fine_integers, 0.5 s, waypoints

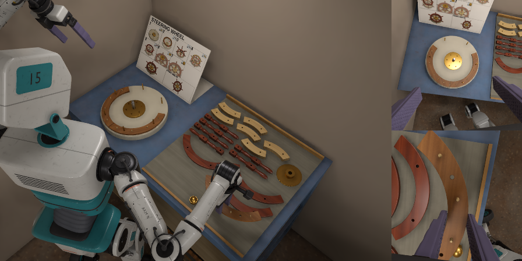R 94 -576 126, 0 0 -100, -87 49 0, 36. L 417 52 529, 27 -25 -93, -23 -95 19, 128. Base. Camera -451 -595 1311, 59 14 -80, 23 -97 0
9371,-57602,12554,-15832,27128,-32,3560,41738,5171,52908,28694,-2976,4407,12800,0,0,0

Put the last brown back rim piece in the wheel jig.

9372,-57603,12754,-15834,27123,-13,1,41718,5145,52944,28700,-2988,4406,12800,-10,-7,-2
